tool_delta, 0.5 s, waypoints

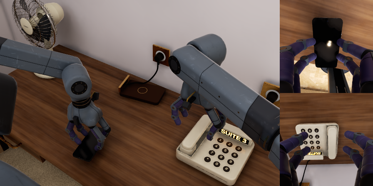R 151 682 647, 0 100 0, -81 0 59, 89, tips 22 -54 176, 22 54 176, -22 55 176, -22 -54 176. L -208 807 705, 1 100 0, 92 -1 -40, 51, tips 22 34 175, 22 -36 175, -22 -36 176, -22 38 176. Camera 874, -3 65 76, 100 4 0

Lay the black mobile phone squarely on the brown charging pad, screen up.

R500500500500500499501t500500500i500500500m500500500r500500500 L513482478501500490485t500481494i500529492m500528492r500469490
